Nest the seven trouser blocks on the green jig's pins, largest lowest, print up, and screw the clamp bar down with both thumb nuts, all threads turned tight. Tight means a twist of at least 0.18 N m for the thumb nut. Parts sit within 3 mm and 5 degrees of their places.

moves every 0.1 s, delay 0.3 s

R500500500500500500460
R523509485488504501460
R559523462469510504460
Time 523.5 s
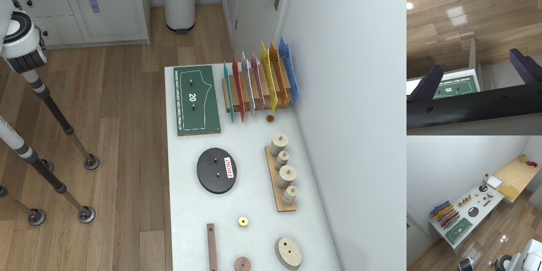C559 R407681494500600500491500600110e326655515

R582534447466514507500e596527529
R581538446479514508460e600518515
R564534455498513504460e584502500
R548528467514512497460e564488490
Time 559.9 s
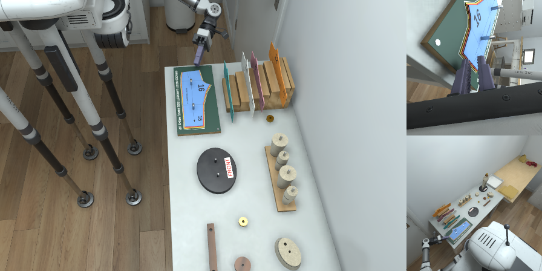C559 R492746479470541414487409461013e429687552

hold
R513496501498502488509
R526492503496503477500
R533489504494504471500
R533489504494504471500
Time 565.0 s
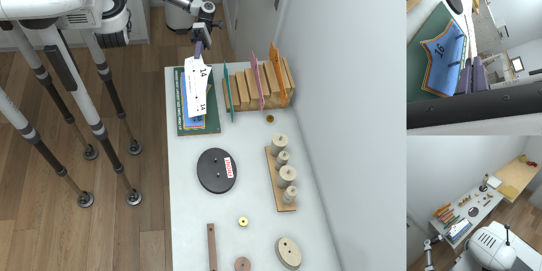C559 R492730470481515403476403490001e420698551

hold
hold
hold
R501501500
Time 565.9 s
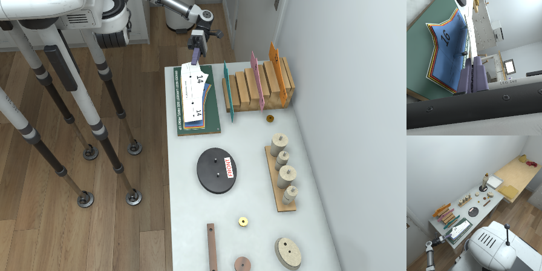C559 R490737470480513403484402490001e419701551

R503502502
R502502501
R499502500
R496503498
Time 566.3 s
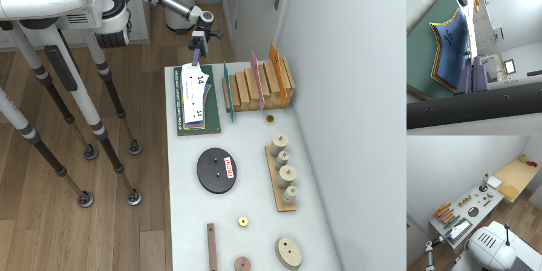C559 R490738470480513403484402490001e420702551

R496505498
R498506499501500500500
R502506501
R504504502
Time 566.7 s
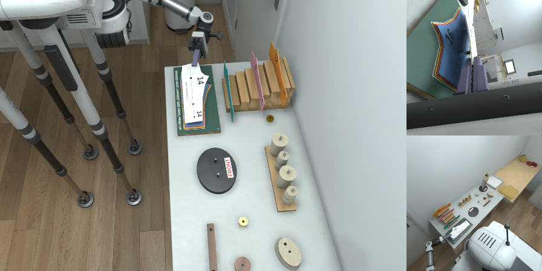C559 R490739470481513403484402490001e420702551

R503503501
R500502500
R500502500
hold
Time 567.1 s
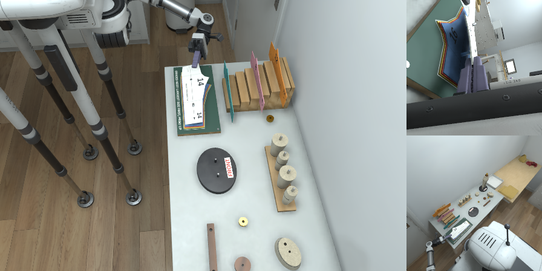C559 R490741470480513403484402490001e420703550

hold
R500500500500500500512
hold
hold
hold
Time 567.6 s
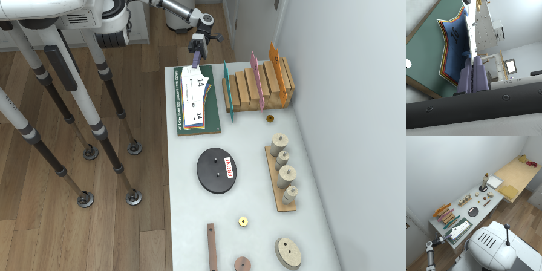C559 R490742470480514403484402490001e421703550

R500500500501499500500
R501503502505499501500
R501505503510499503500
R501507504513498504500
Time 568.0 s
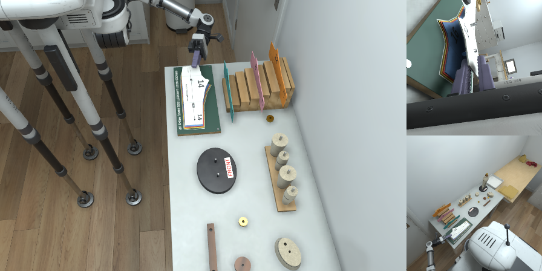C559 R490742470480514403484402490013e421703550

R500507505514498505500
R501506507513498504500
R502505510512499503500
R503503515509499502500
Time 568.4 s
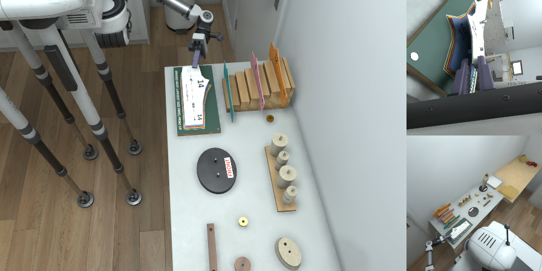C559 R491744471481526405488404476013e421697551

R504501519506500501500
R503500514503500500500e501491500
R501500506e501495500
hold
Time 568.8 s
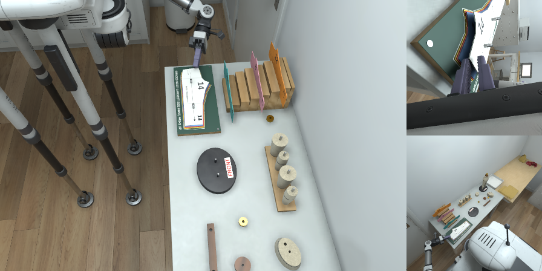C559 R491745475481538410492408462013e422688552

hold
R521491504501505488509
R542481507502509477500
R555476509502512470500
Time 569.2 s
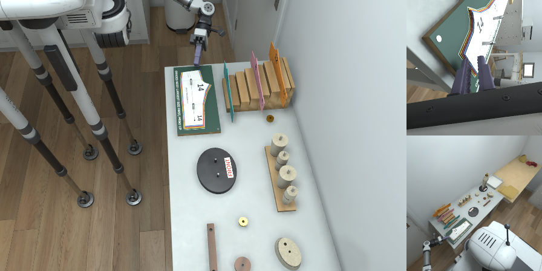C559 R492746479481541411492409460013e423686552

R555476509502512470500
R555476510502512470500e536502496
R555476510502512470500
R555476509502512470500
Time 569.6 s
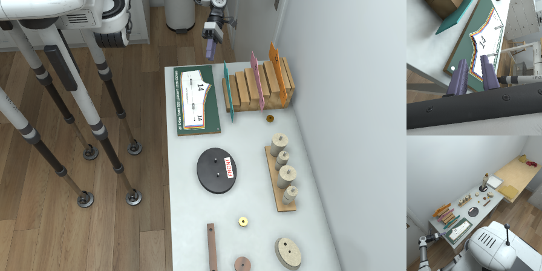C559 R508739482484548414460417461022e431688552

R555475509502512470500
R555476509502512470500
R555476509502512470500e538500486
R554477508502512471500e537498485
